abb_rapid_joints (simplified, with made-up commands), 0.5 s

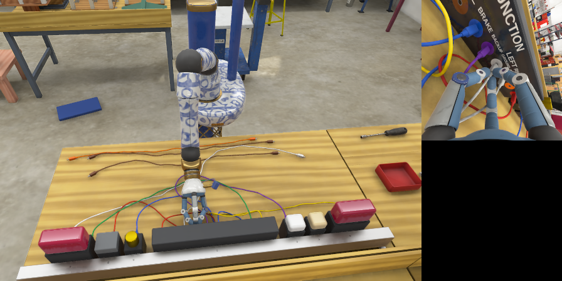R joints 19 55 6 104 -17 -42 61, 718 -110 53, 90 -1 -44, 22 -86 46, 7, tips 0 -12 147, 9 5 148, -10 6 147. Torso joints 525. Base. Camera 1208 -140 962, -69 10 -72, 12 99 2
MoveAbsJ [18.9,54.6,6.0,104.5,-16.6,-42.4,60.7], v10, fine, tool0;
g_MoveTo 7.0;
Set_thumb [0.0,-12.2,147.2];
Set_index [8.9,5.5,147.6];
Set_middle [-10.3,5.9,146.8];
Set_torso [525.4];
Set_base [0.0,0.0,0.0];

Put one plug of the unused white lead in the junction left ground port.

MoveAbsJ [18.5,55.3,6.2,102.1,-16.5,-40.7,60.9], v20, fine, tool0;
g_MoveTo 11.5;
Set_thumb [0.0,12.0,132.2];
Set_index [-20.7,-11.8,123.9];
Set_middle [18.3,-10.1,124.4];
Set_base [0.1,-0.1,0.0];
